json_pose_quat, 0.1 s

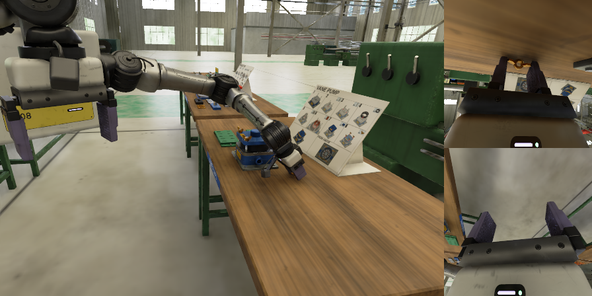R 519 -77 1131, 0 0 -100, 0 -100 0, 94. L 482 620 843, 24 52 -82, -91 42 0, 38. Camera 911 -175 1256, -66 66 -36, 70 72 2
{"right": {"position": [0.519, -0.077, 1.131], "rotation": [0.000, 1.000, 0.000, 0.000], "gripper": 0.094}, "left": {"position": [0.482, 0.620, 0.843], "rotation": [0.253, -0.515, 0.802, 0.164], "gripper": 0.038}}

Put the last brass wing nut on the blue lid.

{"left": {"position": [0.482, 0.620, 0.849], "gripper": 0.029}}
